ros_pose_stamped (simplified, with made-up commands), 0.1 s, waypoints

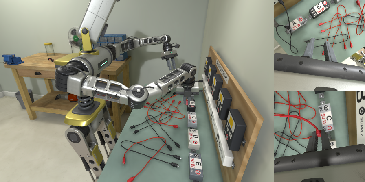R 554 62 1001, 8 26 -96, 100 0 8, 12. L 452 390 1083, 31 -31 -90, -72 -70 0, 27. Base. Camera 491 -785 1474, -22 87 -44, 97 24 -3
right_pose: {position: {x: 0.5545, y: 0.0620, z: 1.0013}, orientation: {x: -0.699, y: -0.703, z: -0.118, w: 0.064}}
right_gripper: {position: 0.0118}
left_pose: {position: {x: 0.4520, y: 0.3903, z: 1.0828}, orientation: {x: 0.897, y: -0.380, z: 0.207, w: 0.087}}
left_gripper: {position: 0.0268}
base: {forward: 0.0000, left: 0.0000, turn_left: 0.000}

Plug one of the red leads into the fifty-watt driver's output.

right_pose: {position: {x: 0.5747, y: 0.0523, z: 0.9819}, orientation: {x: -0.767, y: -0.600, z: -0.195, w: 0.117}}
right_gripper: {position: 0.0001}
left_pose: {position: {x: 0.4522, y: 0.3904, z: 1.0826}, orientation: {x: 0.897, y: -0.380, z: 0.207, w: 0.086}}
left_gripper: {position: 0.0261}
base: {forward: 0.0005, left: 0.0001, turn_left: -0.001}
